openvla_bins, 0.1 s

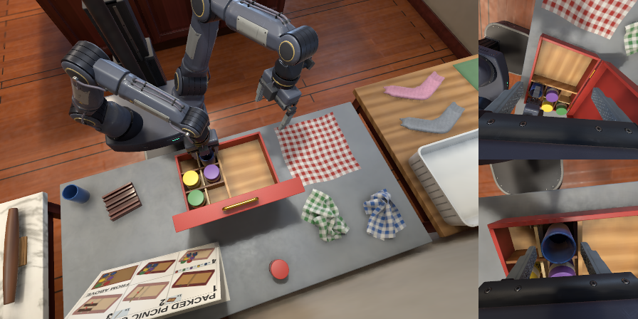R -127 -25 908, 2 37 93, 96 -28 9, 70. L 94 -145 726, -16 48 86, 54 78 -33, 110. Base. Camera 1730, -2 -38 -93

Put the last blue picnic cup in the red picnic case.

122 127 121 128 129 131 186 128 128 128 128 128 128 255 128 128 128
